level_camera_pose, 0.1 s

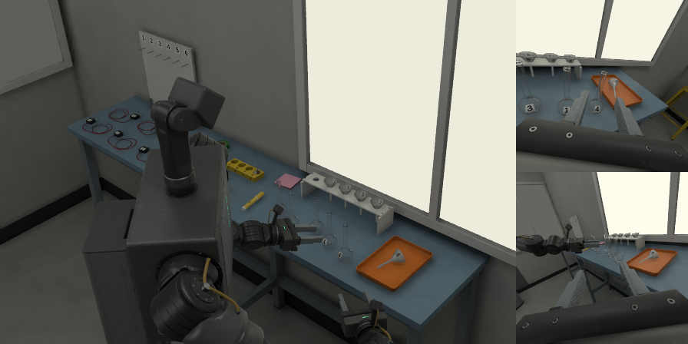R 174 1282 1338, -15 5 99, 99 0 15, 60. L 93 1312 1658, 95 22 23, 24 0 -97, 45. Camera 1444, -4 54 84, 100 7 0
R543821584485505599599500515060 L523828665595522523524500403045

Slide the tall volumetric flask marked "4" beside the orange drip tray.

done
